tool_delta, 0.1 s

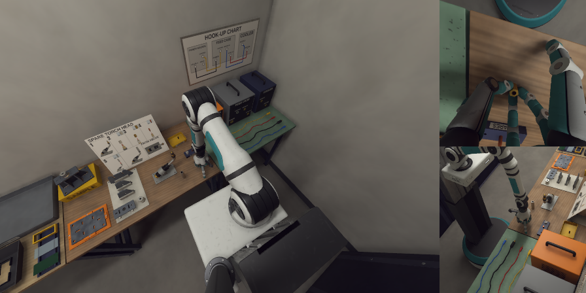R -125 986 498, 0 100 0, -99 0 11, 11, tips 0 -12 146, 89 -29 145, 9 12 148, -7 11 146, -89 -29 145. Base. Camera 1006, 0 83 56, 100 0 0

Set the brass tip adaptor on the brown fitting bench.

R500499500499501500489t501513492i500500500m484488489r512491492l499500500 B500500500
